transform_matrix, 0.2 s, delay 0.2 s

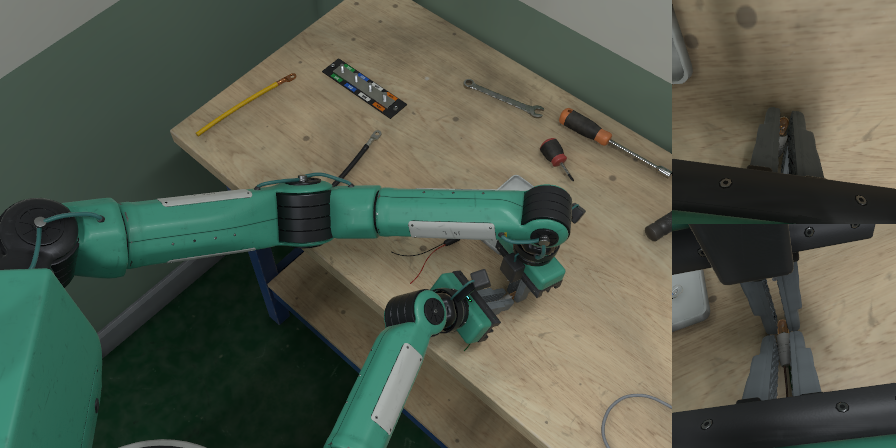R 737 306 17, 71 41 -58, 50 -87 0, 11. L 766 322 17, -10 -5 -99, 49 -87 -1, 9. Camera 565 -329 1225, -7 55 -83, 100 0 -8
right matrix: 0.501 0.501 0.706 0.737 0.289 -0.866 0.409 0.306 0.816 -0.001 -0.578 0.017; gripper: 0.011
left matrix: 0.865 0.491 -0.101 0.766 0.489 -0.871 -0.050 0.322 -0.113 -0.006 -0.994 0.017; gripper: 0.009

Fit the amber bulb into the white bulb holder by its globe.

right matrix: 0.490 0.501 0.714 0.743 0.283 -0.866 0.413 0.308 0.825 0.000 -0.566 0.018; gripper: 0.000
left matrix: 0.870 0.484 -0.096 0.770 0.481 -0.875 -0.050 0.323 -0.108 -0.003 -0.994 0.016; gripper: 0.000
